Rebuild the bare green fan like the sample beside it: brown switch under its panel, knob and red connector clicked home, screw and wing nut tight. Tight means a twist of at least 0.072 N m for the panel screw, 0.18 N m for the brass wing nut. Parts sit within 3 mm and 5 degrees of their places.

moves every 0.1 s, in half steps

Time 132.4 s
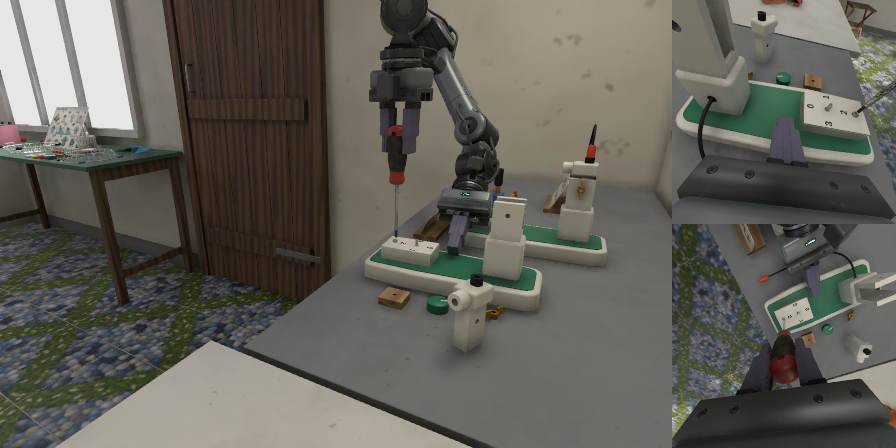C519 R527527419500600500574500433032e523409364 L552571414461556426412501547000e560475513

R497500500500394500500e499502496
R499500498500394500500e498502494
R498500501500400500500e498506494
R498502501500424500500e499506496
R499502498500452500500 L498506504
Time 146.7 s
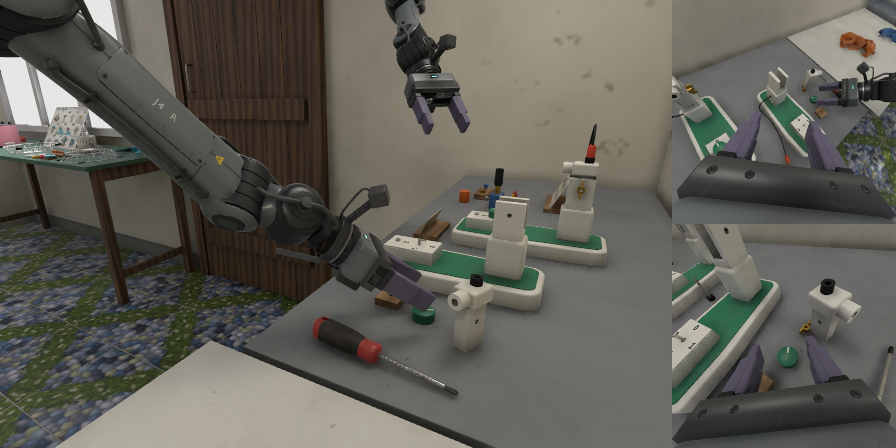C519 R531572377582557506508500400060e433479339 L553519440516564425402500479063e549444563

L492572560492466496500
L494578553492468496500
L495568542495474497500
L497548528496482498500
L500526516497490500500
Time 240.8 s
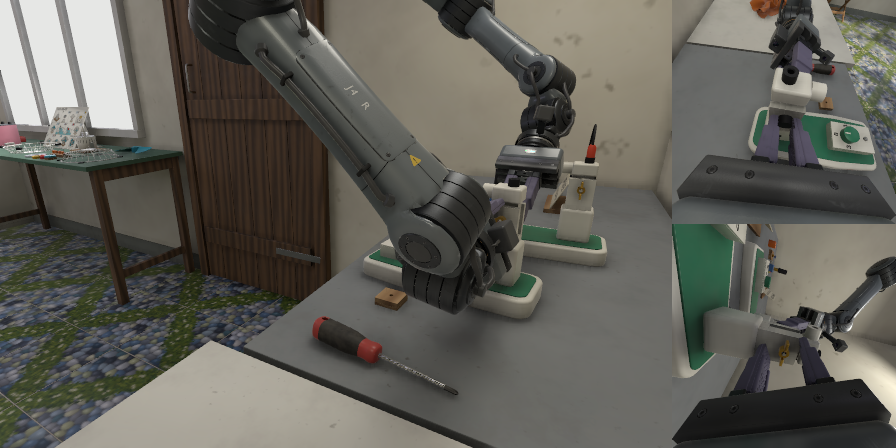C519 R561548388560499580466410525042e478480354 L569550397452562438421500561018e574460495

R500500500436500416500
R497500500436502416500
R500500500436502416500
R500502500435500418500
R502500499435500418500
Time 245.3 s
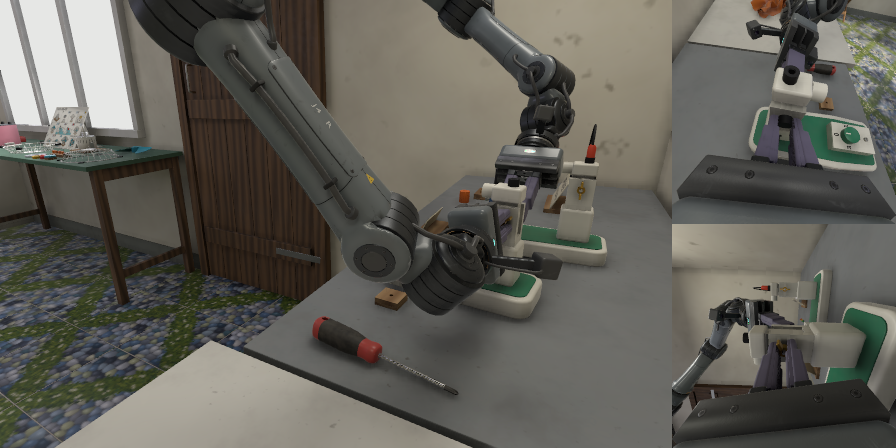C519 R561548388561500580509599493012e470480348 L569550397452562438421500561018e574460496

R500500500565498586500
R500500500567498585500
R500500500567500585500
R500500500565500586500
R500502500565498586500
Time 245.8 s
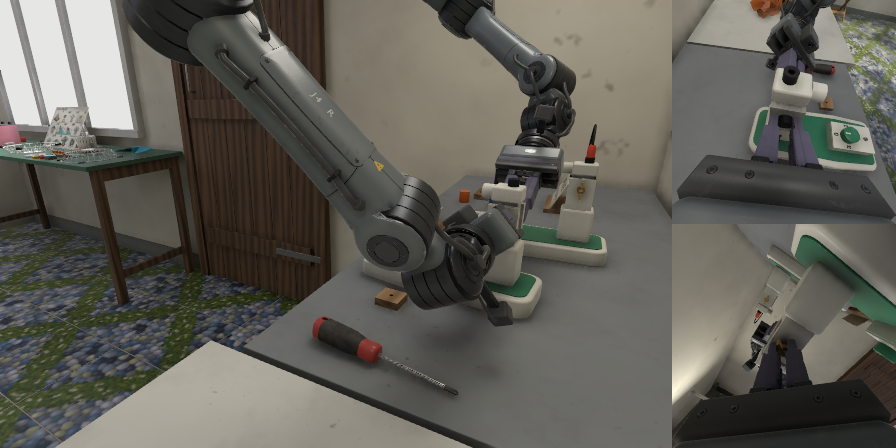C519 R561548388561500580437561548012e469480347 L569550397452562438421500561018e574460495

R500502500567500585500
R500502500567500585500
R500502500565500586500
R500502500565500586500
R498502501565500586500
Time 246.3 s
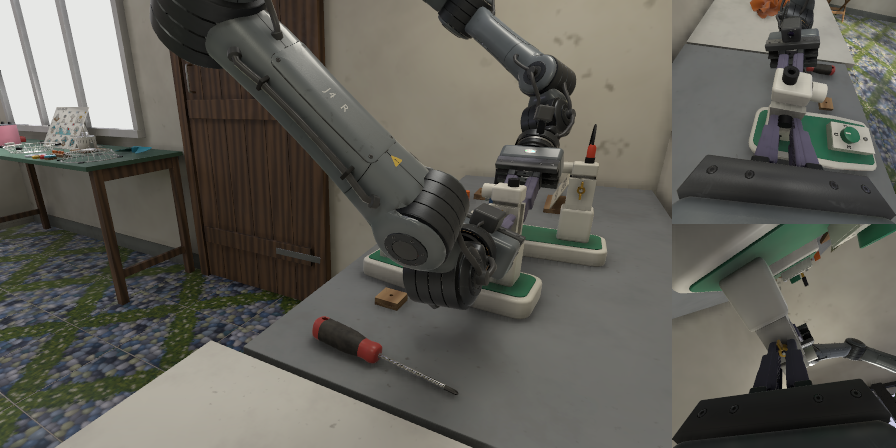C519 R562548388560500580426463556012e473480351 L569550397452562438421500561018e574460495

R498502501567500585500
R498502501568500586500
R500502500565498586500
R500502500565498586500
R500500500565498586500
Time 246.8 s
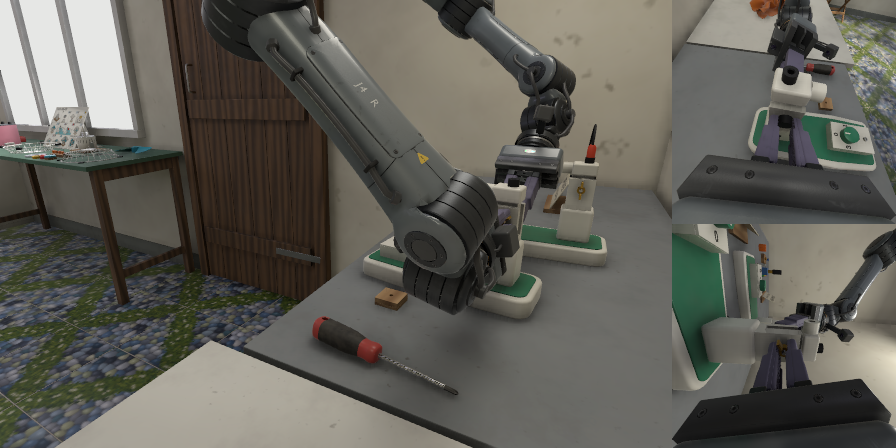C519 R562548388560499580488401509012e483478357 L569550397452562438421499561018e574460495

R498500501561500580500
R498500501538500549500
R500500500514500517500
L500500500
hold
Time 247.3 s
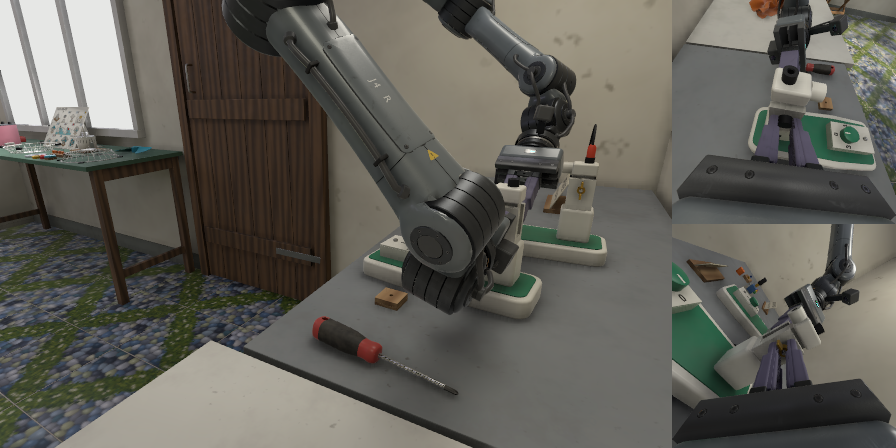C519 R562548388561500580526406480012e487477359 L569550397451562438421500561018e574460495

R500500500499500498530
hold
hold
hold
hold
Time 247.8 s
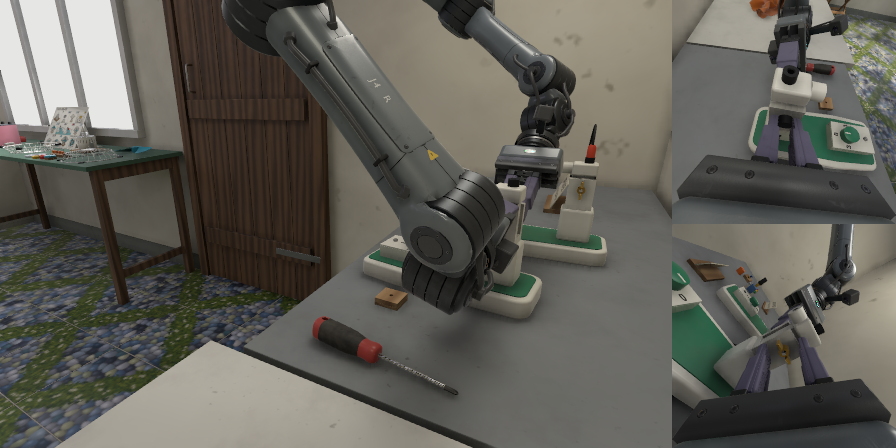C519 R562548388561500580526405480042e487477359 L569550397452562438421500561018e574460495

hold
R500500500499500498500
R500500500491500489500
R501500502479500473500
R501500502461500447500
R500500500444500427500
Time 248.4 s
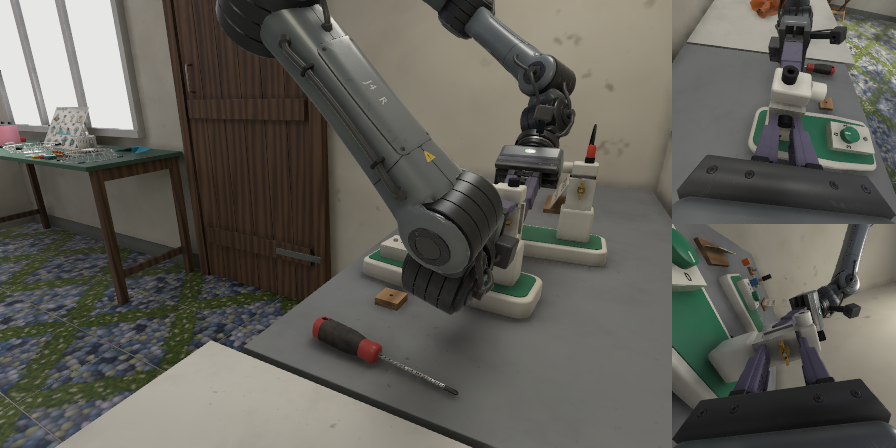C519 R562548388561499580504400496042e484478358 L569550397452562438421500561018e574460495

R500500500435500418500e469508481
R500500500434500417500
R500500500436500416500
R500500500436500416500
R500500500436502416500
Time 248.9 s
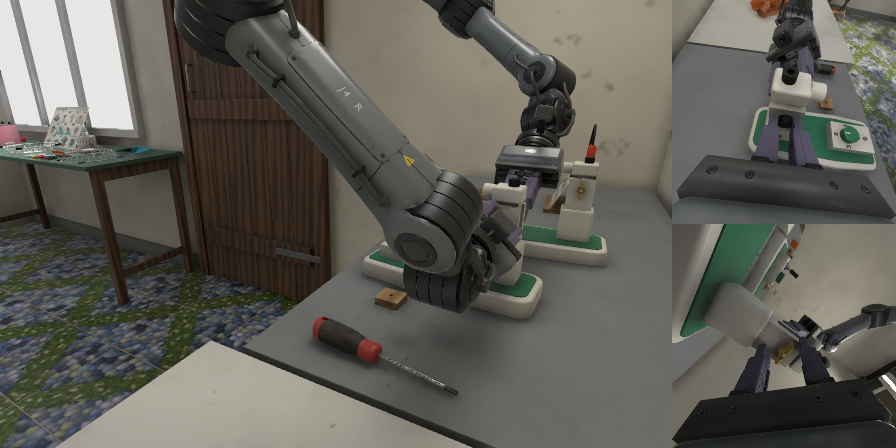C519 R562548388560499580440434545042e476480352 L569550397452562438421500561018e574460495

R502498499434502417500
R500500500435500418500
R499500498437500417500
R500500500436502416500
R500500500436502416500
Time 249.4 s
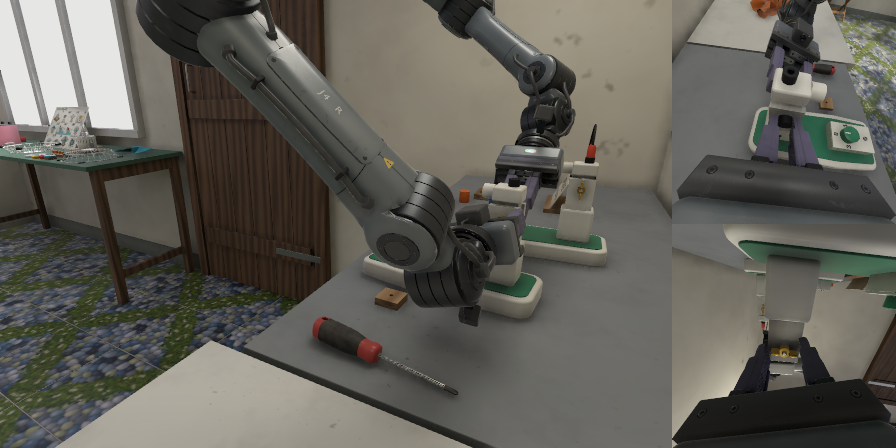C519 R562548388560499580426538556042e470480348 L569550397452562438421500561018e574460495

R498502501435500418500
R500500500435500418500
R500500500436502416500
R500500500436502416500
R500500500437500417500
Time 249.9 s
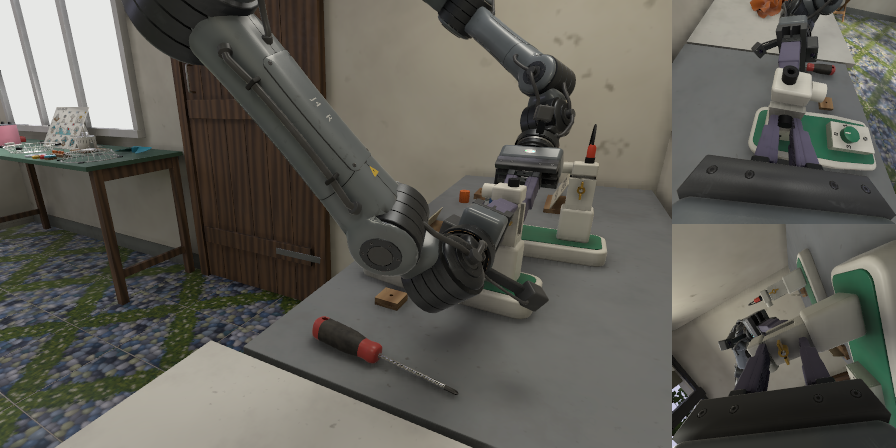C519 R561548388560500580487599511042e469480347 L569550397452562438421500561018e574460495

R502500499436500416500
R501500502436502416500
R500500500437502417500
R500500500436500416500
R500500500436500416500
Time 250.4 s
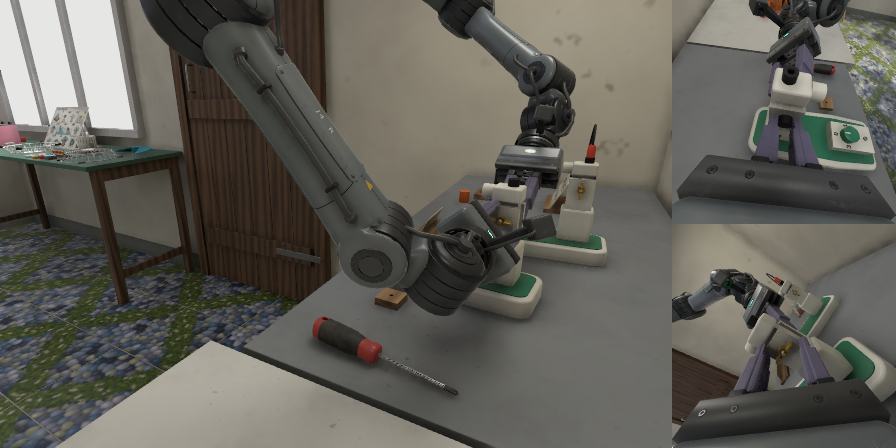C519 R562548388560500580560567455042e472481351 L569550397452562438421500561018e574460495

R500500503437500417500
R500500500436502416500
R500500500436502416500
R498500501437500417500
R500498500437500417500
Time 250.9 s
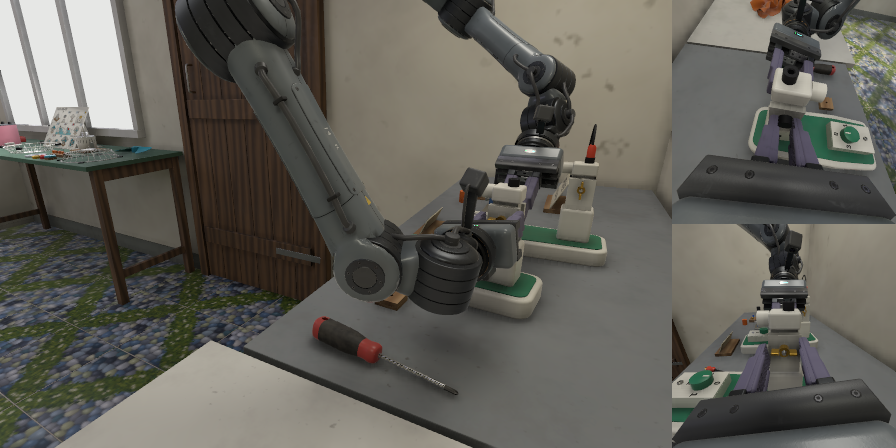C519 R562548388560499580577472442042e476484361 L569550397452562438421500561018e574460495

R500500500441500422500
R498500501463500453500
R500500500486500483500
hold
R500500500501500502464
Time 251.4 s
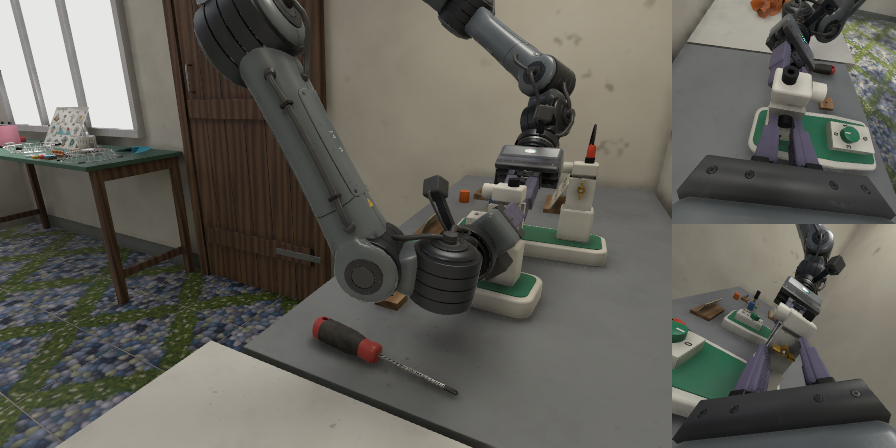C519 R562548388560500580558431456042e478485366 L569550397452562438421500561018e574460495

hold
hold
hold
hold
hold
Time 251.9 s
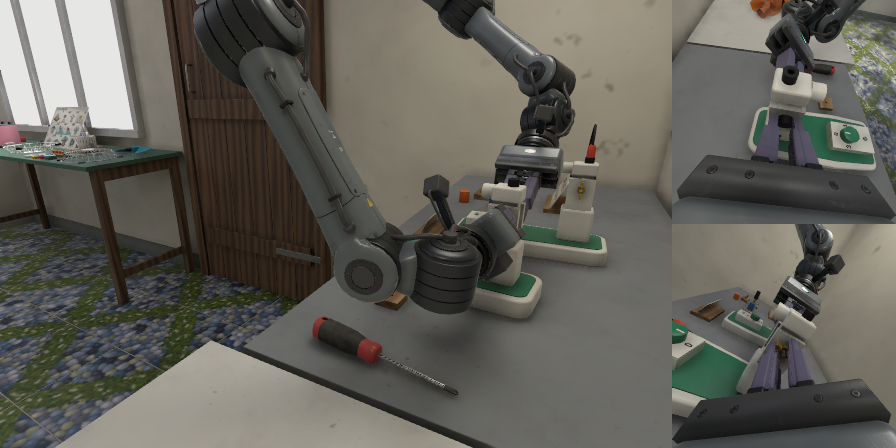C519 R562548388560500580558432456013e478485366 L569550397452562438421500561018e574460495

hold
hold
R500500500505500506500
R500500500529500536500
R500500500553500567500
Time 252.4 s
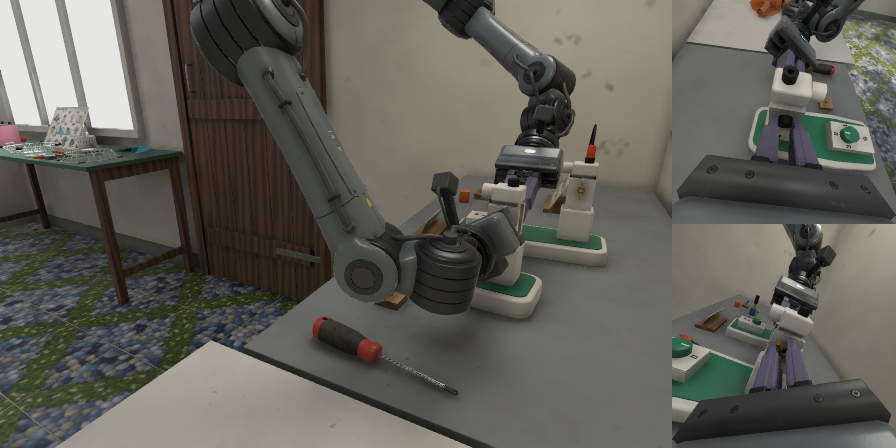C519 R562548388560499580570451447012e478485365 L569550397452562438421500561018e574460495

R500500500563500583500
R500500500565500586500
R500500500567500587500
R500500500568500586500
R500500500567498585500
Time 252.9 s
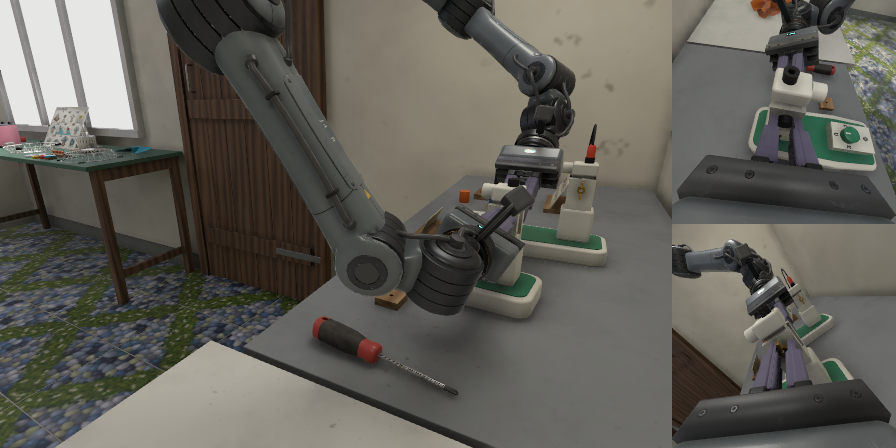C519 R562548388561499580573541445012e474482354 L569550397452562438421500561018e574460496

R500500500565498586500
R500500500567500587500
R500500500568500586500
R500500500567500585500
R500500500567500585500
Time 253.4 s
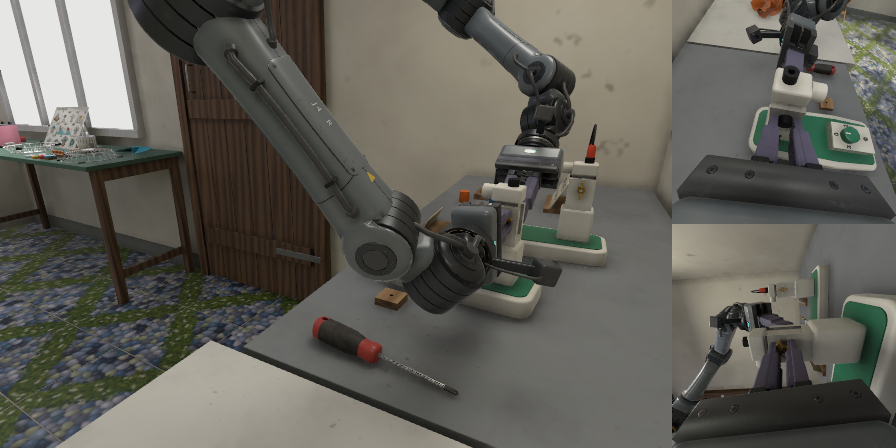C519 R562548388561500580501600499012e470480348 L569550397452562438421500561018e574460495

R500500500567500585500
R500500500567498585500
R500500500567498585500
R500500500568500586500
R500502500568500586500
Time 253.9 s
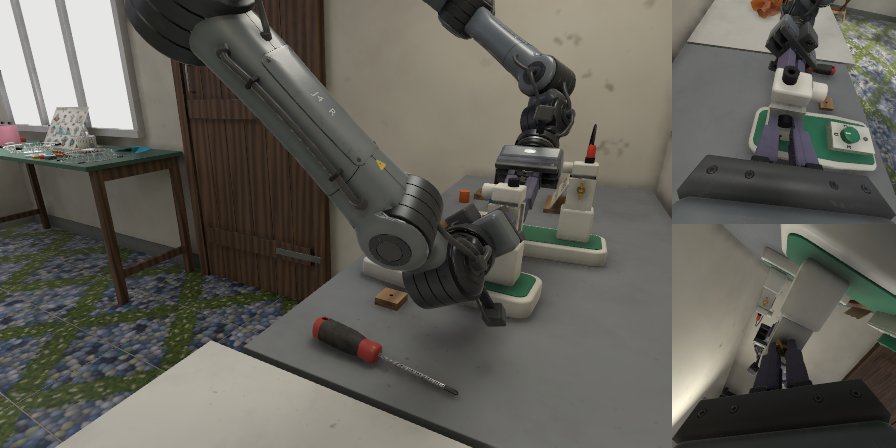C519 R562548388560500580432552552012e469480347 L569550397452562438421500561018e574460495

R500502500568500586500
R500502500565500586500
R498502501565500586500
R498502501567500585500
R498502501568500586500
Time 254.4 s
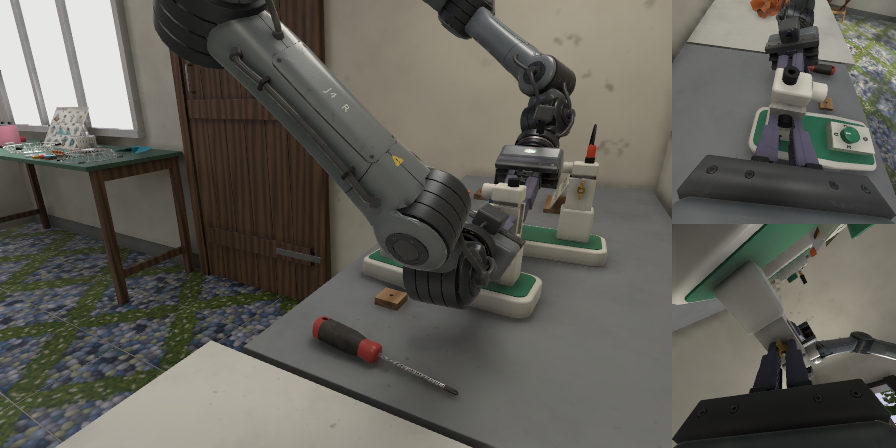C519 R562548388561500580426463556012e472480351 L569550397452562438421500561018e574460495

R498502501568498586500
R498502501567498585500
R498502501567500585500
R500502503567500587500
R500500503567498587500
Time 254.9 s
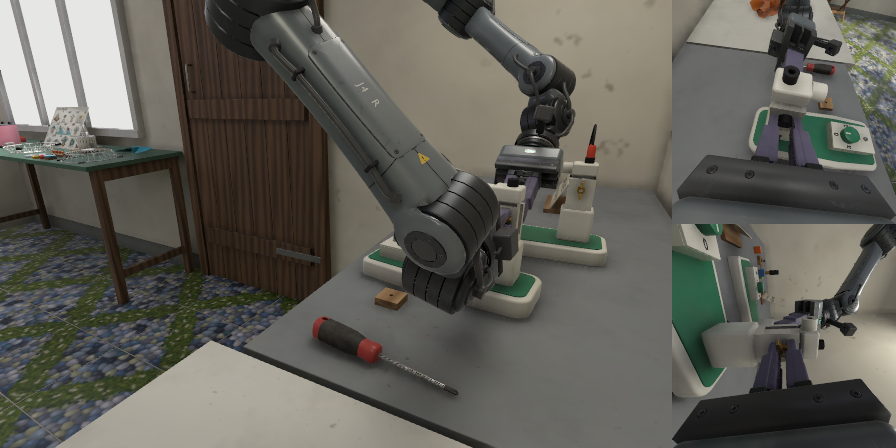C519 R562548388561500579488401509012e483479357 L569550397452562438421499561018e574460495

R500500503563498580500
R500500503538498549500
R500500503512498516500
hold
hold
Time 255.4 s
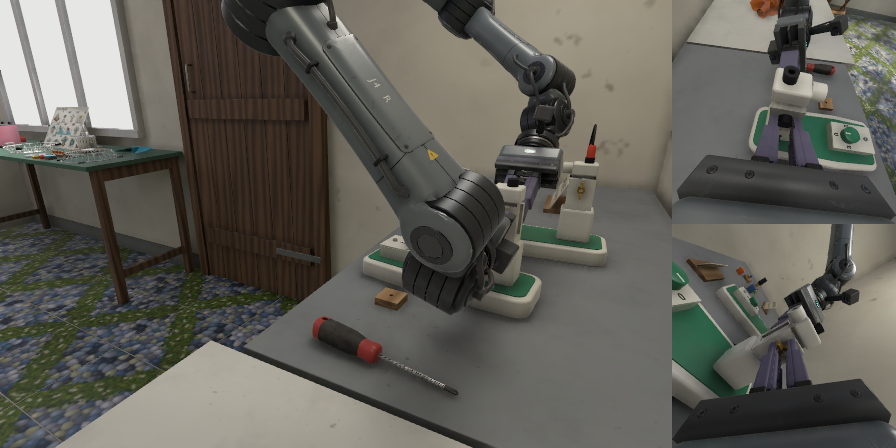C519 R562548388561500579526406480012e486477359 L569550397452562438421499561018e574460495

R500500503500500500530
hold
hold
hold
hold
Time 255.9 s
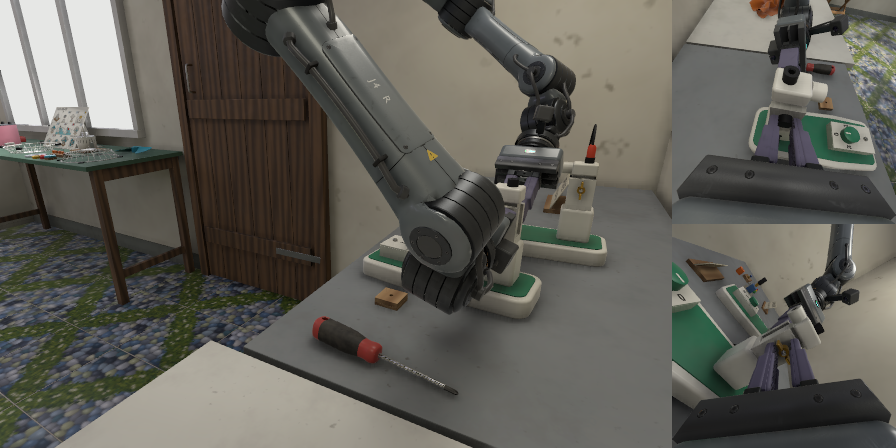C519 R562548388561500579526406480027e486477359 L569550397452562438421500561018e574460495

hold
hold
hold
R500500500499498498500
R501500502490498487500
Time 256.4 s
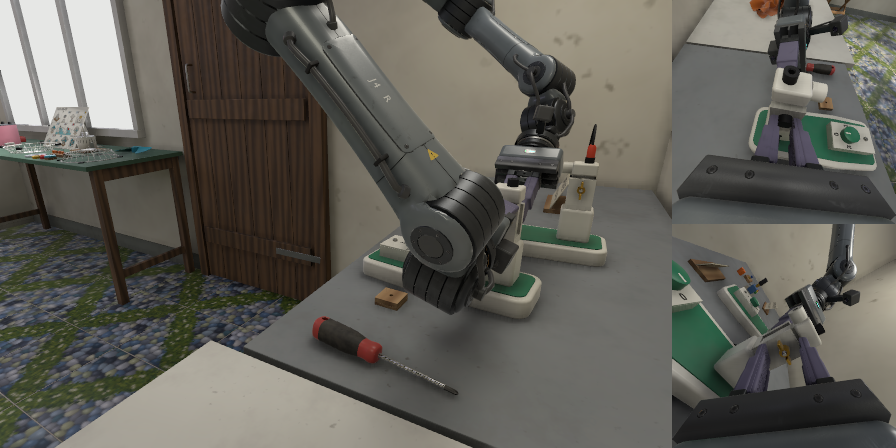C519 R562548388560500580525405481042e486477359 L569550397452562438421500561018e574460495

R501498502480500472500
R501498502462500449500e489504493
R501500502446500428500
R503500498438502419500
R502498499437502417500
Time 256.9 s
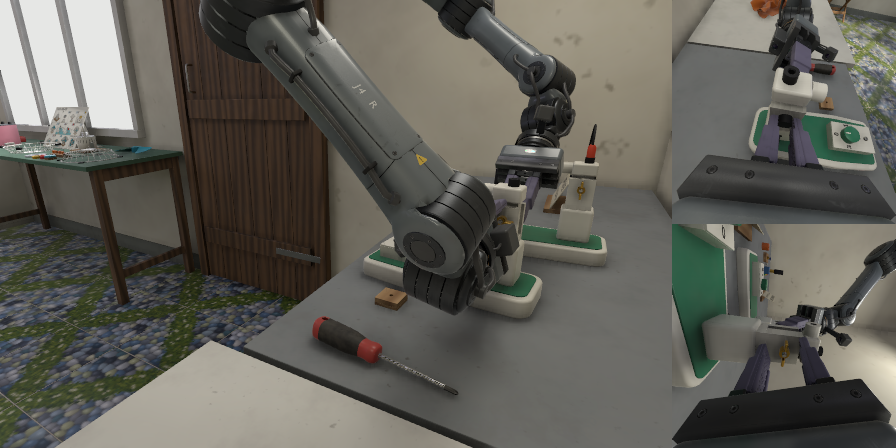C519 R562548388560499580467409524042e481479356 L569550397452562438421500561018e574460496

R502500499435500418500
R502500499435500418500
R500500500437502417500
R500500500438502419500
R500500500437500420500
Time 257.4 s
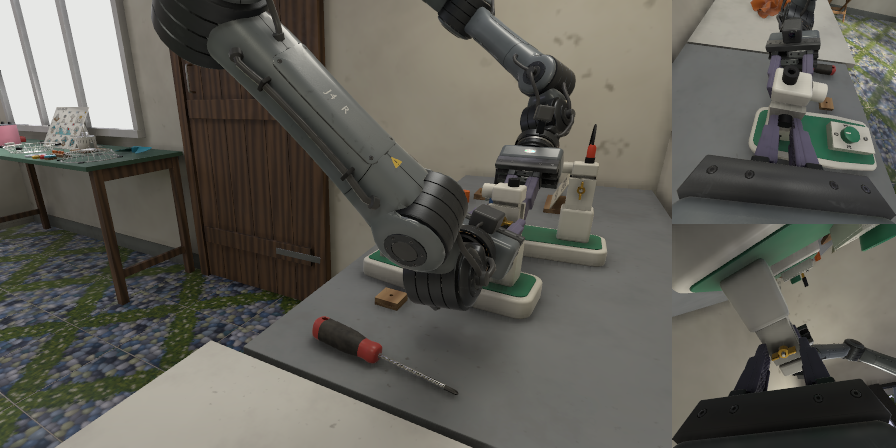C519 R562548388560499580421484559042e472480351 L569550397452562438421500561018e574460496

R500498500435500418500
R500500500437502417500
R500502500438502419500
R501500502438500419500
R501500502440500425500
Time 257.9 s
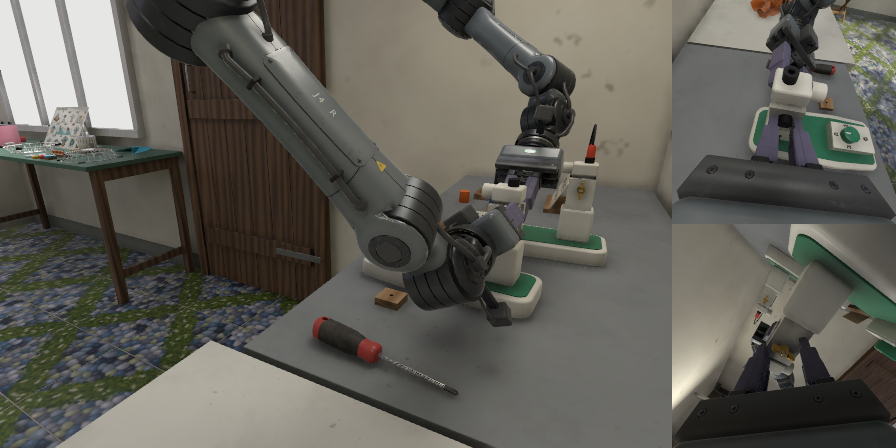C519 R562548388560500580446573541042e470480348 L569550397452562438421500561018e574460495

R500500500463502453500
hold
R500500500499500498500
R500500500501500502464
hold
hold
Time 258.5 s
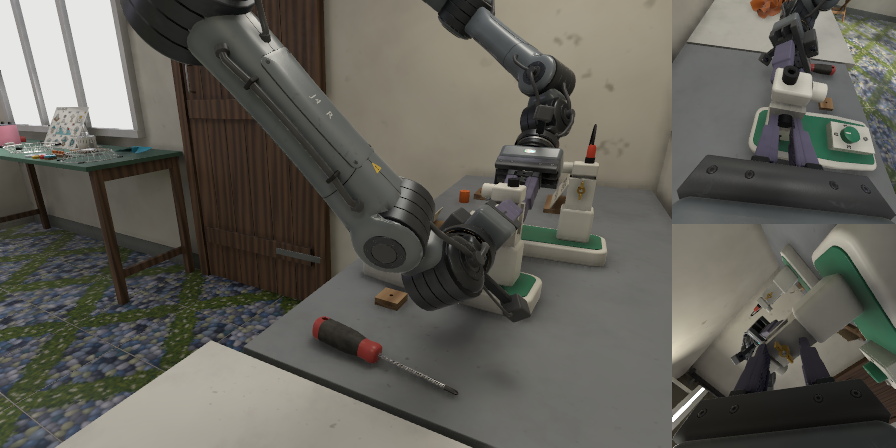C519 R562548388561500580457584533042e469480347 L569550397452562438421500561018e574460496

hold
hold
hold
R500500500504500505500
R500500500526500533500
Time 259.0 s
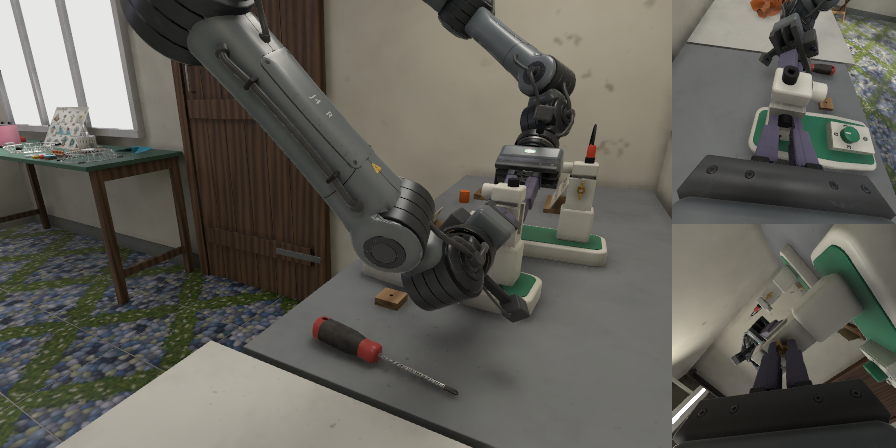C519 R562548388561500580455583534012e469480347 L569550397452562438421500561018e574460495

R500500500550500563500
R500502500560498575500
R500502500561498577500
R500502500559500578500
R500502500561500580500
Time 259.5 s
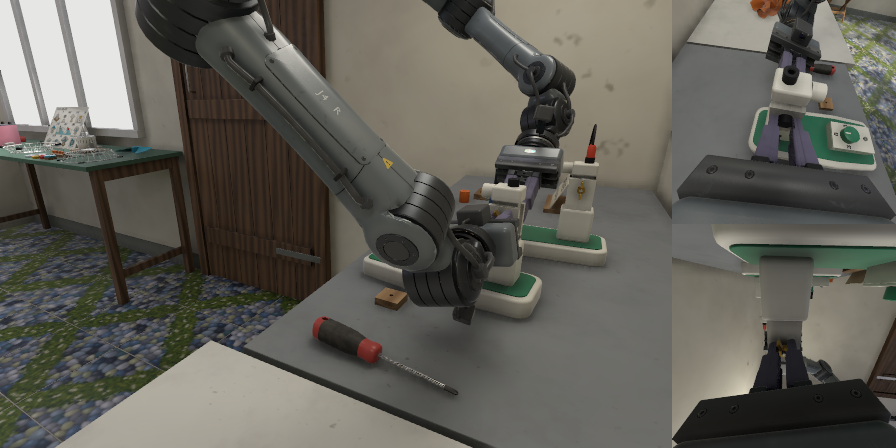C519 R562548388560499580421512560012e470480349 L569550397452562438421500561018e574460495

R500502500561498580500
R501502502558498576500
R501502502543500558500
R501500502530500538500
R501500502524500530500
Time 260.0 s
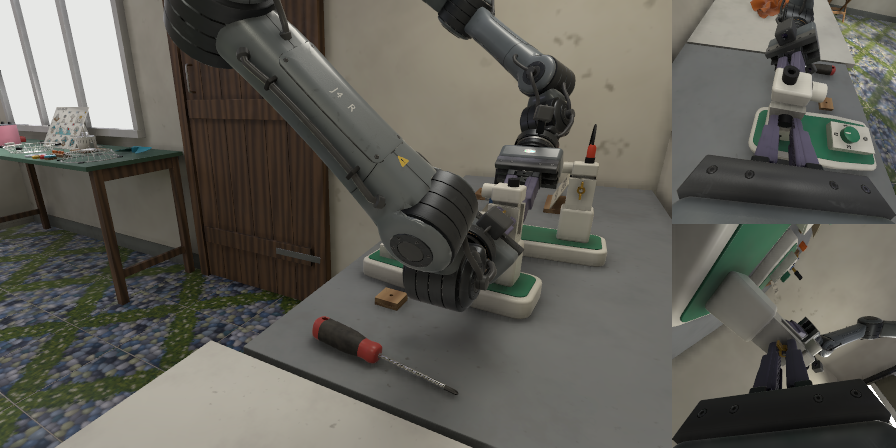C519 R562548388560499580435442549012e475480352 L569550397452562438421500561018e574460496

R501500502522500528500
R501500502521500527500
R501500502521500527500
R500500500495500494500 L500500500500500500500
hold
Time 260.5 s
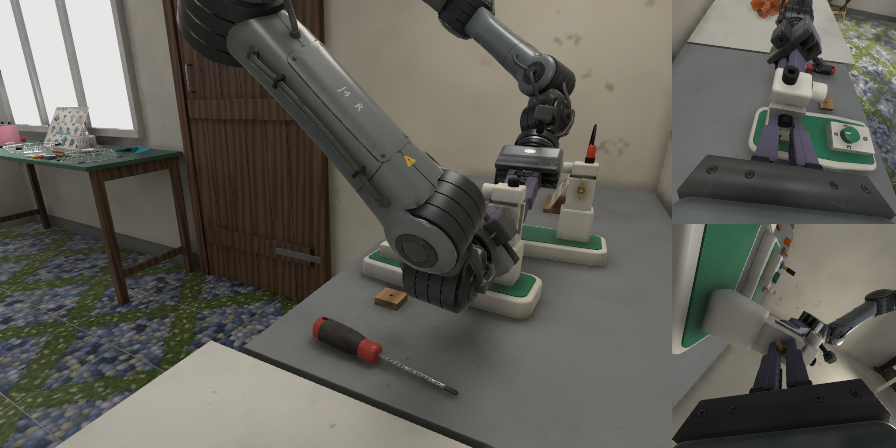C519 R562548388561499580445427541012e476480353 L569550397452562438421500561018e574460496

hold
hold
hold
R500500500499500498532 L500500500500500500512
hold
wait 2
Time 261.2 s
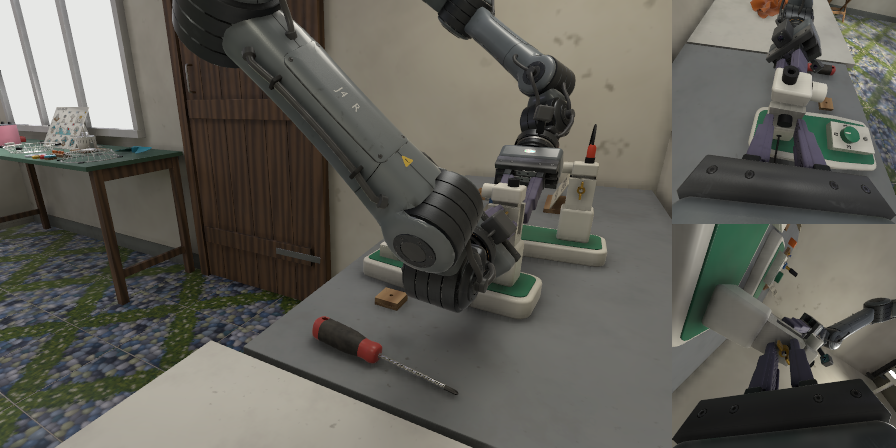C519 R562548388561500580443430543019e476480353 L569550397452562438421500561030e574460496

hold
hold
R498500497 L502496503
R491500489 L511486514
R484500480 L518478529502498499500
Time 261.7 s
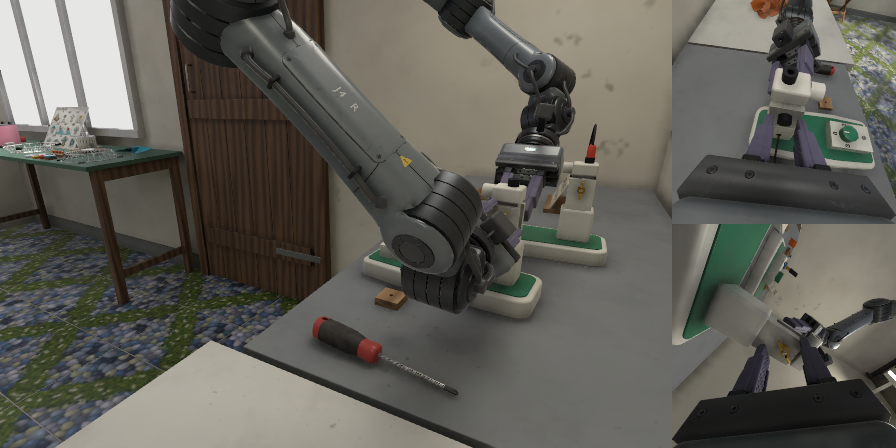C519 R561548387561500580443430543044e475480352 L570549399452562438421500561030e574459497

R474500467 L519476549506488495500
R465500456 L514482560512480493500
R464500457 L504494563517474492500
R470500462 L498502558518470491500
R479500473 L492508555518470491500
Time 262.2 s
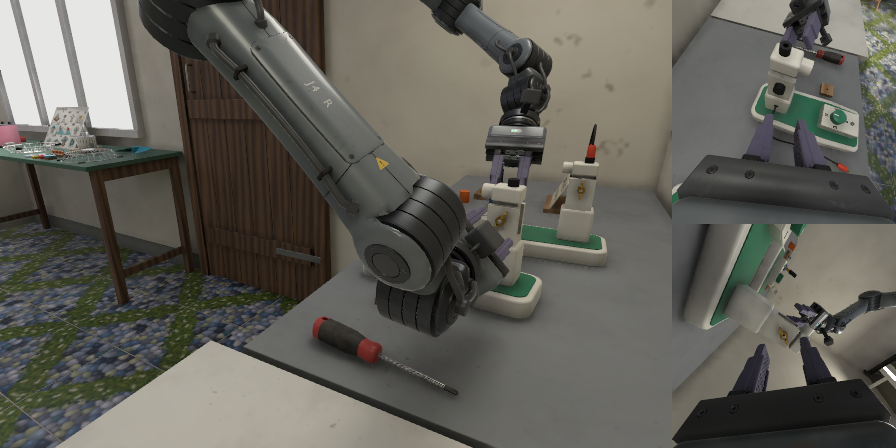C519 R553548376561500580443430543044e471479346 L572545414469572438410499544030e574455518

R489500486507500509500 L489512550518470491500
R498500494532500541500 L485516545519470492500
R499500498556500571500 L482518542521470494500
R501498502565498582500 L480520539522470495500
R500500500565498582500 L479522537522470495500
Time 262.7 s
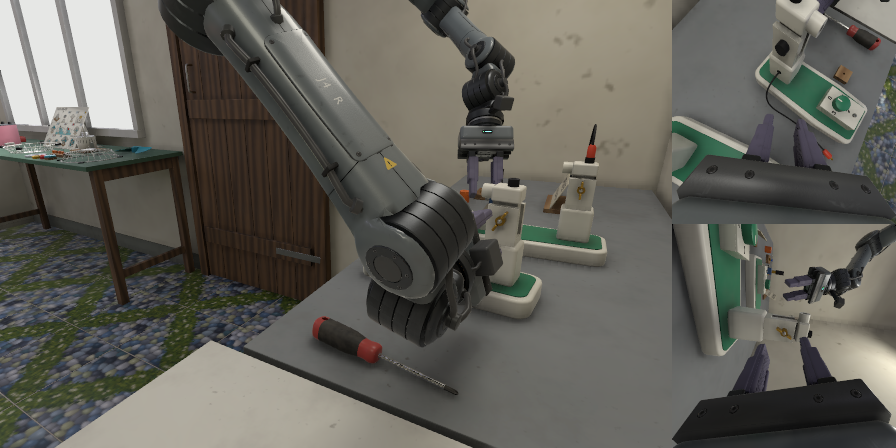C519 R551548374561499580482403513044e476478349 L568550426491585448401499516030e570455529

R501500502565500582500 L476524534522470498500
R500500503564500584500 L473524534522470498500
R500500500564498584500 L471526531521470501500
R500500497565498582500e507498505 L471528528521470501500
R500500500566500583500 L469530525522470503500
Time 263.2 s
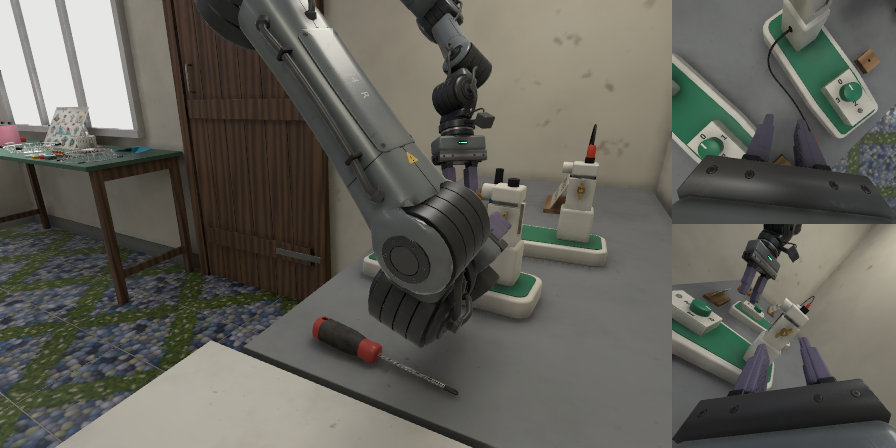C519 R551548374560499580555428458044e482477353 L561557435504594465401499487030e568459529

R498500501558500574500 L463530524521470504500
R500500500532500541500 L463532521522468505500
L461534518522468505500
L456538512521470507500
R500500500500500500500 L453542509520470509500
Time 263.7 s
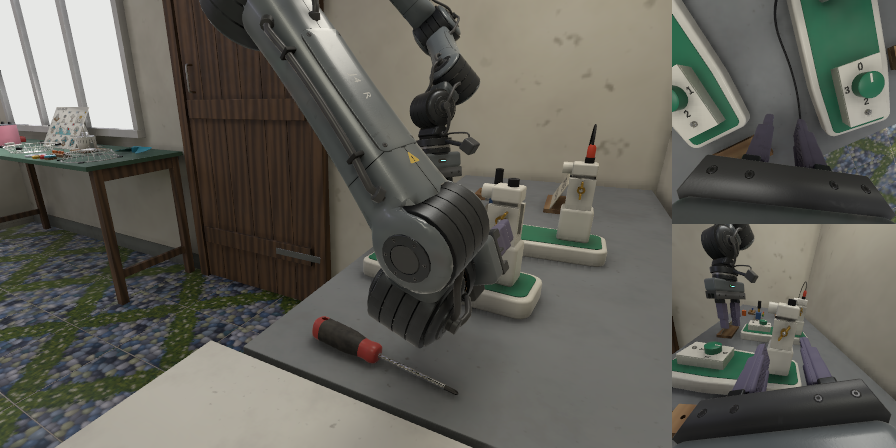C519 R551548374561499580574464443044e483476354 L550566441506599486409500459030e564468520

L453542504519472511500
L456538499516476508500
L468528498512482506500
L482516499507488505500
L494506502
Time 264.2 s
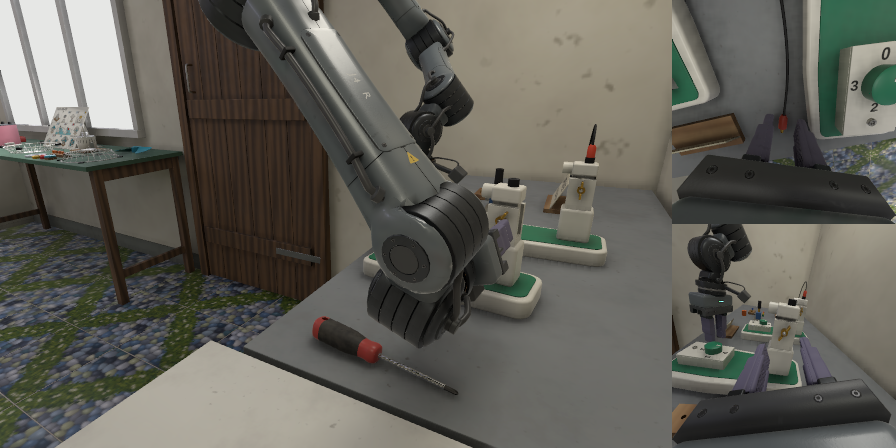C519 R551548374561499580574464443044e483476354 L540575441500600500419500441030e558477510

hold
hold
L500510500500496500500
L500522500502492499497
L500530500502492499500
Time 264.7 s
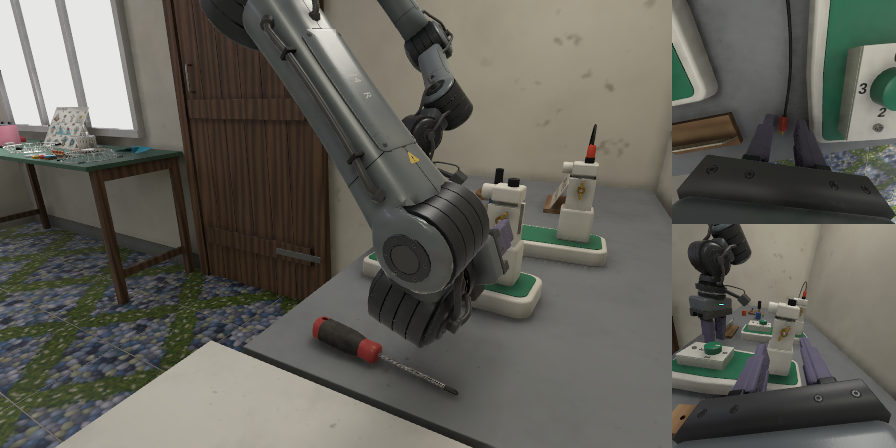C519 R551548374561499580574464443044e483476354 L540577441500600500421500438030e557478509

L500532500500494500500
L501526502
L500514500
L499506498
hold
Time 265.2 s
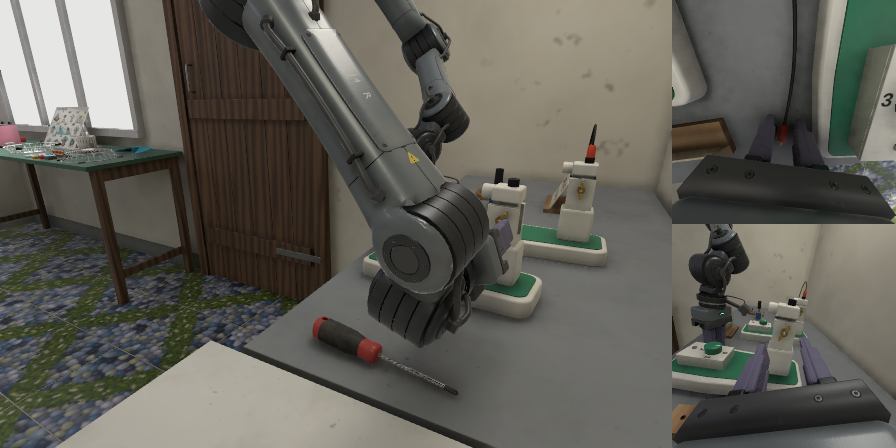C519 R551548374561499580574464443044e483476354 L540583441500600501423500436027e555479508

hold
L500500500500500500473
hold
hold
hold
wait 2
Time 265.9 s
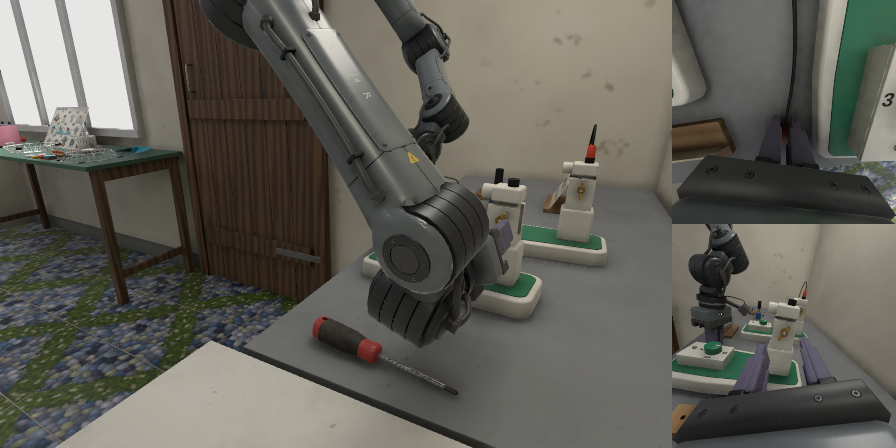C519 R551548374561499580574464443044e483476354 L540583441500600500423500436012e555479508

L500496500
L500480500
L502462499499500498500
L505438493495502497500
L507420487491508495500
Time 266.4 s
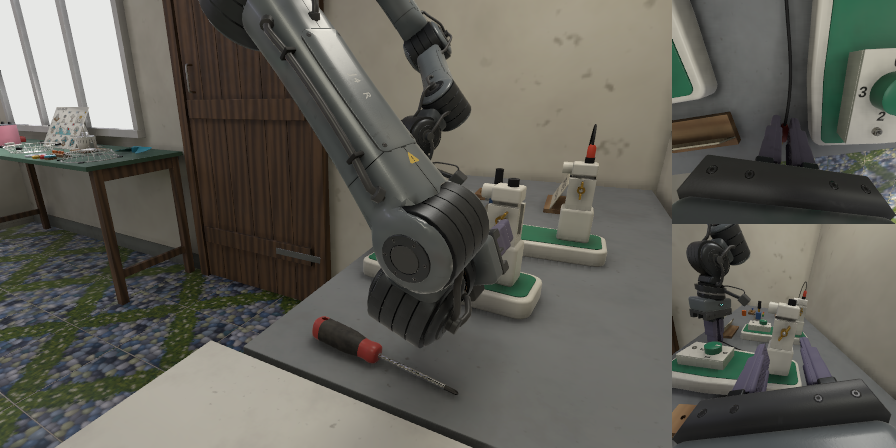C519 R551548374561499580574464443044e483476354 L540574440501600498423500437012e557477510

L513416477484514490500
L518420468479520486500
L519426462478522485500
L519430462475522484500
L517438464473522486500
